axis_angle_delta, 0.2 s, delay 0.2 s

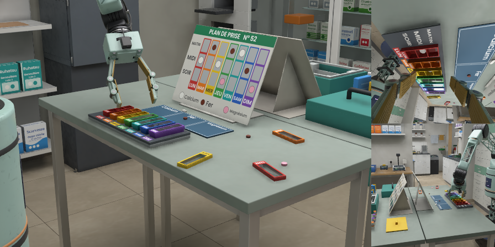R 701 385 81, -18 -65 -74, 96 -28 1, 108. Base. Camera -242 -1112 546, 58 76 -30, 79 -61 -1

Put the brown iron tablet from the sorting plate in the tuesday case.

position: 5.6 -4.1 0.0; rotation: 0.44 -0.25 -0.86 35.5; gripper: 4.0
base: 0.0 0.0 0.0
